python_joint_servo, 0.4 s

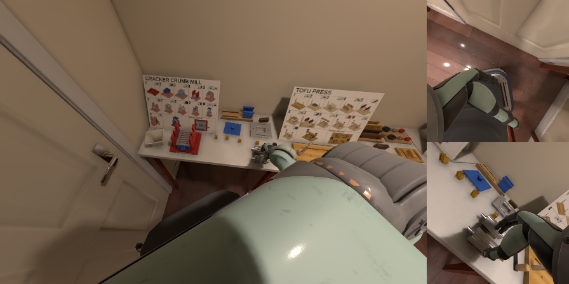R joints -33 14 11 123 22 -70 49, 221 -416 918, -1 0 -100, 81 -59 0, 46, tips 12 10 105, 17 68 105, 3 69 105. L joints -7 9 -22 32 91 -17 69, 159 205 618, 53 -68 -51, 27 -43 86, 81, tips 13 10 103, 18 -89 104, 3 -90 105. Torso joints 443. Base. Head -29 57. Camera 51 -34 1562, 48 -26 -84, -48 -88 0
right.servo_j([-0.583, 0.244, 0.185, 2.141, 0.380, -1.224, 0.858])
right.gripper.move(0.046)
right.move_thumb(0.012, 0.010, 0.105)
right.move_index(0.017, 0.068, 0.105)
right.move_middle(0.003, 0.069, 0.105)
left.servo_j([-0.127, 0.158, -0.385, 0.559, 1.583, -0.304, 1.204])
left.gripper.move(0.081)
left.move_thumb(0.013, 0.010, 0.103)
left.move_index(0.018, -0.089, 0.104)
left.move_middle(0.003, -0.090, 0.105)
torso.move(0.443)
base.move(0.000, 0.000, 0.000)
head.move(-0.499, 0.999)

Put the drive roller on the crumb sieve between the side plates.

right.servo_j([-0.585, 0.244, 0.178, 2.104, 0.357, -1.163, 0.847])
